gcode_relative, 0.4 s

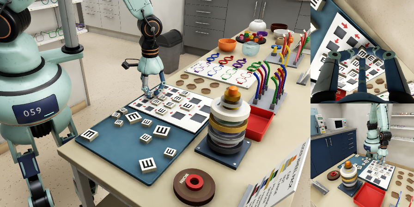R 225 384 36, -1 -1 -100, -50 86 0, 22, tips 0 -19 146, 17 10 146, -16 9 146. Base. Camera 905 -59 485, -70 48 -52, 57 82 -2

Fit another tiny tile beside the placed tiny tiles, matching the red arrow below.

G91 G1 X0.5 Y-0.5 Z-6.4 A0.0 B0.0 C0.0 S7.0
